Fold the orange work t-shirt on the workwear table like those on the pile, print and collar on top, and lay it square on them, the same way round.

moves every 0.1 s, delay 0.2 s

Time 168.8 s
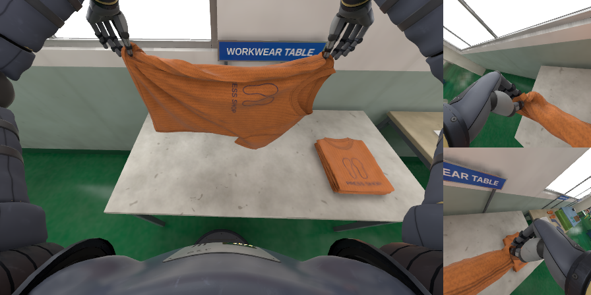C555 R585554376500600500578500563000t514536625i520550626m503552627r487547622l472549609e609536299 L428553380500600500574500433000t514465624i522451625m504451626r487453622l472410609e400536304 E500555

R503499502500504500500e497495501 L497499503500496501500
R502499503500504500500 L497499503500497501500
R502499503500503500500 L497500502500497500500
R502500502500502500500 L498500502
L499500501500499500500
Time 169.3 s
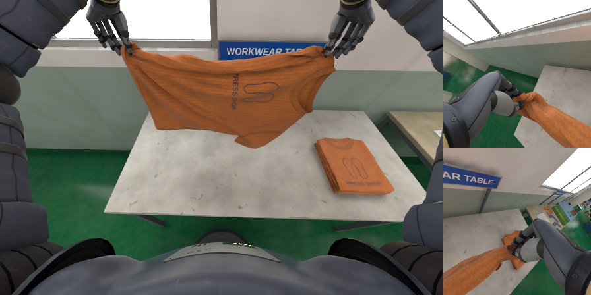C555 R586553378500600500583500556000t513536625i520550626m503552627r487547622l472549609e607533300 L426553382499600500579501439000t514465624i522451625m504451626r487453622l472410609e402535306 E500555

R501499499500501500500
hold
hold
hold
R500500500
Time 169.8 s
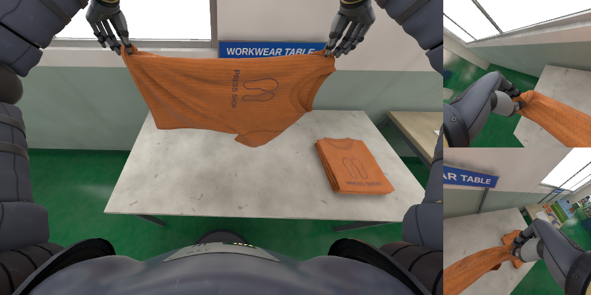C555 R587553378500600500584500554000t513536625i520550626m503552627r487547622l472549609e607533300 L426553383500600500580500440000t514465624i522451625m504451626r487453622l472410609e403535306 E500555

hold
hold
hold
hold
hold
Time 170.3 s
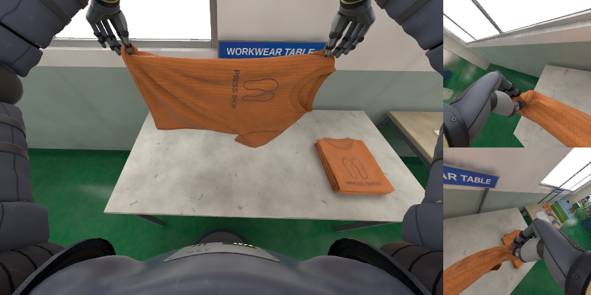C555 R587553378500600500584500554000t513536625i520550626m503552627r487547622l472549609e607533300 L426553383500600500580500440000t514465624i522451625m504451626r487453622l472410609e403535306 E500555

hold
hold
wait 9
R500500504501499498500 L500499504501501501500
R500500509501497497500 L500499508502502502500
R500500512502497497500 L501500511502502503500
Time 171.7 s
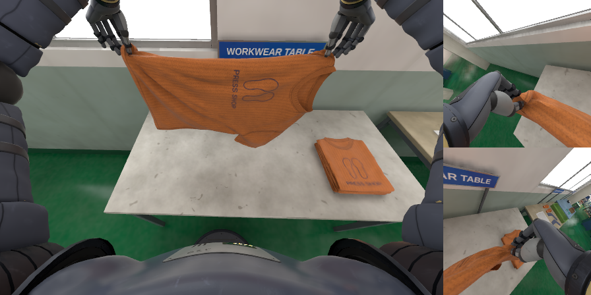C555 R587553378500600500584500554000t513536625i520550626m503552627r487547622l472549609e607533300 L426553383500600500580500440000t514465624i522451625m504451626r487453622l472410609e403535306 E500555

R500500513502497497500 L501501513502503503500
R500500514502497496500 L501500514502503503500
R500500514503496496500 L501500515503503503500
R500500515504496496500 L500500516504504504500
R500501516504496496500 L500501516504504504500
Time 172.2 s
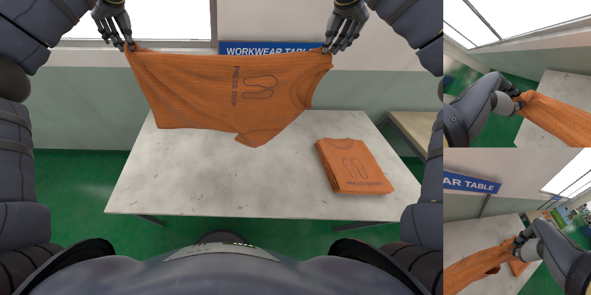C555 R587554385506600503581493559000t513536625i520550626m503552627r487547622l472549609e604533303 L426553389495600504577506437000t514465624i522451625m504451626r487453622l472410609e406535308 E500555

R500501517504496496500 L501501517504504505500
R500502519504496495500 L501502518504505505500
R500502519504495495500 L501501519505505504500i497511496
R499502519505495495500 L501501520505505504500
R500501519505495495500e494500503 L501502519505505505500e507500503
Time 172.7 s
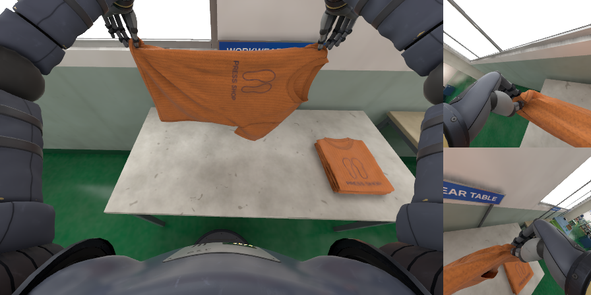C555 R587554395513599511575483564000t513536625i520550626m503552627r487547622l472549609e600534305 L426554399488599511571516432000t514465624i522451625m504451626r487453622l472410609e410536310 E500555

R501502520505495495500e494500503 L501502519506505505500e506500503
R501501520506495495500 L501501520506505505500
R500502520506495495500 L501502520506506505500
R500503520506494495500 L500503520506506505500
R500503520506494495500 L500504520506506505500
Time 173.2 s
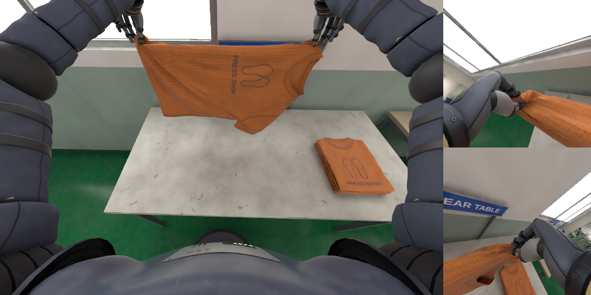C555 R588555406521596521566471569000t514536625i520550626m503552627r487547622l472549609e596535308 L427555411481596522563529428000t514465624i520451625m504452626r487453622l472410609e414536312 E500555

R501503520506494495500 L501504520506505504500
R501503520506494495500 L500503520506505504500
R501505519506495495500 L500504519507506504500
R501505519506495496500 L500505518507506504500
R501504518506495496500 L500505518507506504500
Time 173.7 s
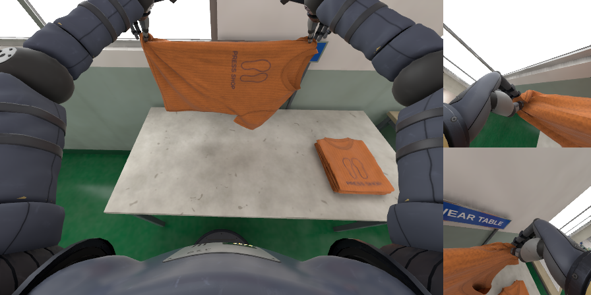C555 R588557418526591533555458572000t514536625i520551626m503552627r487547622l472549609e593538310 L427557422476591534552541425000t514465624i520451625m504452626r487453622l472410609e419539314 E500555

R501504517507494496500 L500505518506505504500
R501505516507495496500 L500505517506505504500
R502505516506495497500 L500504516506505504500
R502505515505495497500 L499504515506505503500
R501504514506496497500 L498505514506504502500
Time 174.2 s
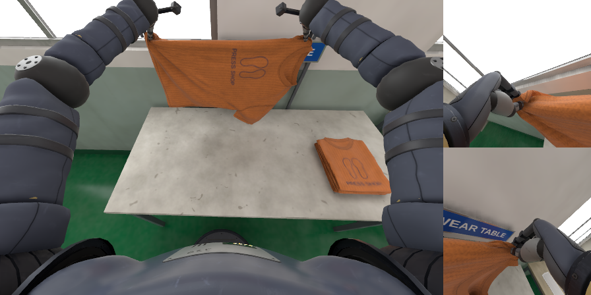C555 R588559428529584546545446571000t514536625i520551626m503552627r487547622l472549609e590542312 L428560433474584547541553426000t514465624i520451625m504452626r487453622l472410609e422543316 E500555

R501504513506496497500 L498505513506504502500
R501504512505496497500 L499504512505504502500
R502504510504497498500 L499504510504503502500
R502503508504497498500 L500503508504503502500
R502502504 L499501505
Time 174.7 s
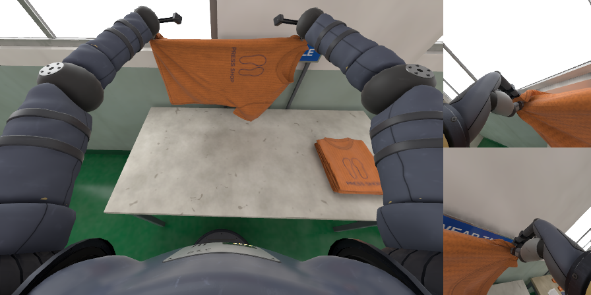C555 R588562437529578556535437569000t514536625i520551626m503551627r487547622l472549609e586546314 L428562441475578557532562429000t514465624i520451625m504452626r487453622l472410609e427547318 E500555

R502500501
hold
hold
hold
hold
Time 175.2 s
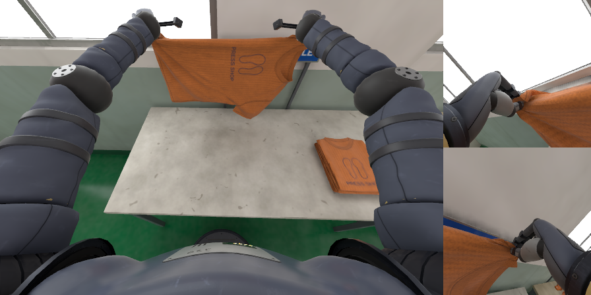C555 R588563439529575559532434568000t514536625i520551626m503551627r487547622l472549609e584548315 L428563444475576560529565430000t514465624i520451625m504452626r487453622l472410609e430548318 E500555

R502505493498502501500e508497496 L498506493499499500500
R502510486497503502500e516498494 L497512486498498499500
R501513483496503503500e518501493 L496515482496497499500e475502493
R500516482496503503500e517503493 L497516482495497498500e481500495
R501517481495503502500 L498516481495497498500
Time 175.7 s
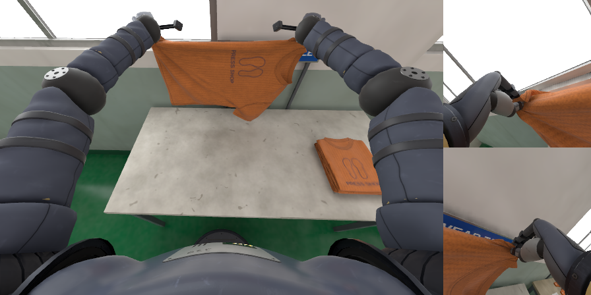C555 R588565437529577557534436569000t514536625i520551626m503551627r487547622l472549609e587547313 L428565441475577559530564430000t514465624i520451625m504452626r487453622l472410609e425549317 E500555

R502520480495504502500 L498520480495496498500
R502520479495504503500 L498521479495496498500
R501521477495504503500 L498521478494496497500
R500521475494504503500 L497521476494496497500
R500522474494505504500 L498523474494496497500
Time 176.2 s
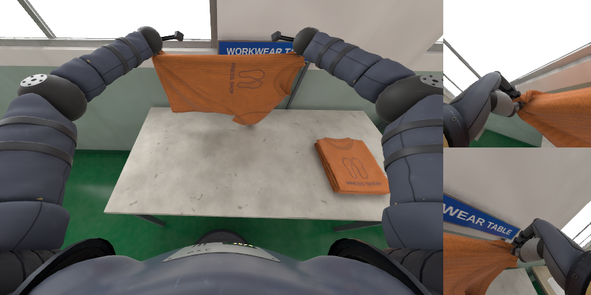C555 R588575427528582549541443571000t514536625i520551626m503551627r487547622l472549609e596549310 L427575431475582551537557426000t514465624i520451625m504452626r487453622l472410609e415551314 E500555

R501523474494505504500 L498524473494495497500
R501525473494505503500e512504492 L498524472494495497500e485504493
R501526472494505503500 L498525472494495496500
R500525471494505504500 L498525471494495496500
R500526470494504504500 L498527470494495497500
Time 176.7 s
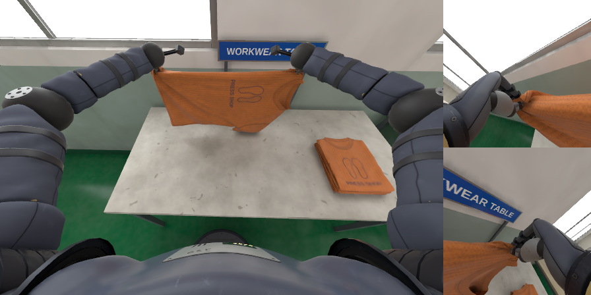C555 R588588413526588538550453573000t514536625i520551626m503551627r487547622l472549609e603553306 L427588418476588540545547424000t514465624i520451625m504452626r487453622l472410609e406555310 E500555

R501527469495504504500 L497528469494496497500
R501529469495504504500 L498528469494496496500
R500529469495505504500e511507490 L498529468495496496500e487507491
R500529468495505504500e510506491 L498530468495496497500
R500530468494504504500 L497530468495496497500
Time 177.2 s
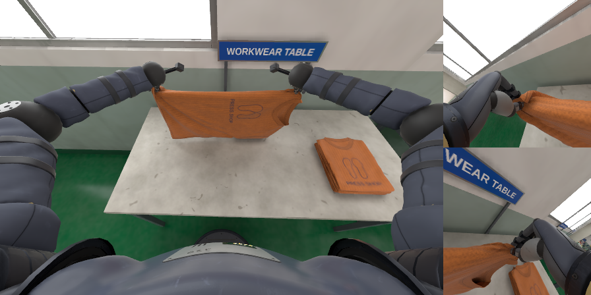C555 R588603397522593528558464573000t514536625i520551626m503551626r487547622l472549609e611558300 L426603402479593530554536424000t514465624i520451625m504452626r487453622l472410609e399560305 E500555

R500531468494503504500 L498530468495496496500
R501531467495504504500 L498531467495496496500
R500531467496504504500 L498531467495496496500
R500531468496504504500 L498531468495496497500t503481494
R500531468496503504500e508508489 L498531468495497497500
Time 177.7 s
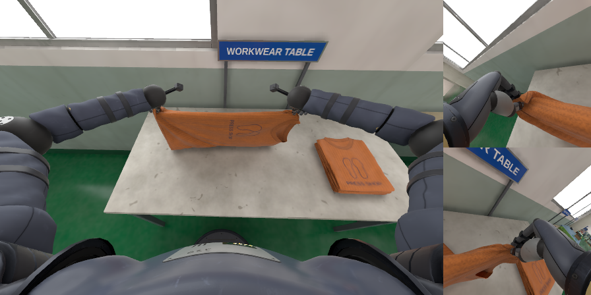C555 R587619380517597518566475571000t514536625i520551626m503551626r487547622l472549609e616563294 L425619385484597521561526425000t514465624i520451625m504452626r487453622l472410609e392565299 E500555

R500531468496503503500e507507490 L499531468496497497500
R500530468496503503500e507509489 L498530469496497497500
R500530468496503503500e506511489 L498531469496497497500
R500530469497503503500e505510490 L498530468497497497500
R500530469497503503500 L499530468497497497500
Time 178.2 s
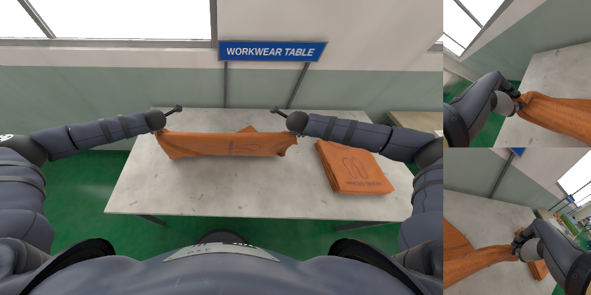C555 R587636362511599511572484568000t514536625i520551626m503551626r487547622l472549609e621568288 L425636367489599512567516428000t514465624i520451625m504452626r487453622l472410609e387572292 E500555

R499530469498503502500 L499529469497497498500e495509490
R500529470498503502500 L499529470498497498500e496508491
R500529470498503502500 L499528471498497498500
R500528471498503502500 L498528471498497498500
R499527471498503502500 L499528471498497498500
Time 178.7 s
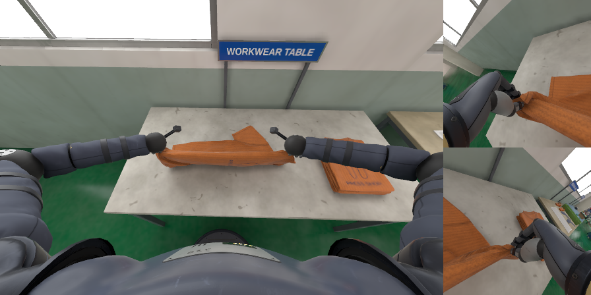C555 R586653346507600506576491564000t514536625i520551626m503551626r487547622l472549609e623574282 L425653350493600507572510431000t514465624i520451625m504452626r487453622l472410609e384578286 E500555

R500526472499503502500 L499527472498498499500
R500526473499502502500 L499526472498498499500
R500526473498502501500e500508495 L499525473499498499500e499509492
R500524474498502501500 L499524475499498498500e500508493
R499523476499502501500 L499523476499498498500e500509493
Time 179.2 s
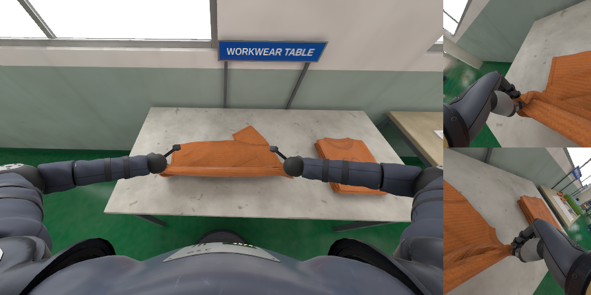C555 R586668330503600503579495560000t514536625i520551626m503551626r487547622l472549609e624581277 L424668334496600503575505435000t514465624i520451625m504452626r487453622l472410609e383584281 E500555

R499522476499502501500 L498523476499498499500e501510493
R500522477499502501500 L499522476499498499500
R500520479500502501500 L499520478499498499500
R500519479500502501500 L499519480
R499518480 L499517481500499500500
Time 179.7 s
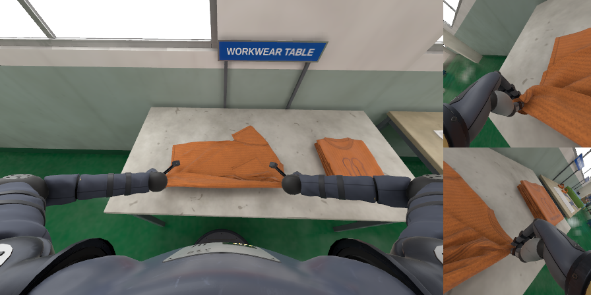C555 R586681317502600501582498557000t514536625i520551626m503551626r487547622l472549609e623586274 L424681321499600502578502437000t514465624i520451625m504452626r487453622l472410609e383589277 E500555

R499517482499501500500 L500516482499498500500
R500515484499501500500 L499515483
R501513486500501501500 L499513486500499500500
R500508491500501501500 L499508491
hold
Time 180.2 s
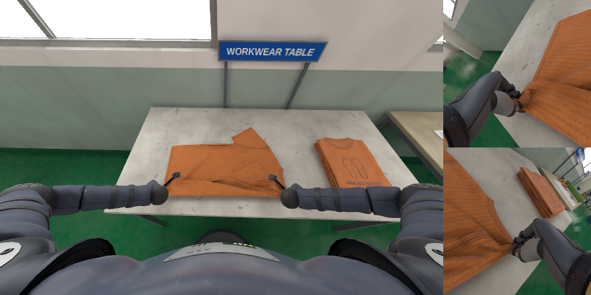C555 R585690307501600500583499555000t514536625i520551626m503551626r487547622l472549609e622591271 L423690311499600500580501440000t514465624i520451625m504452626r487453622l472410609e384594273 E500555

L500500499
hold
hold
hold
hold
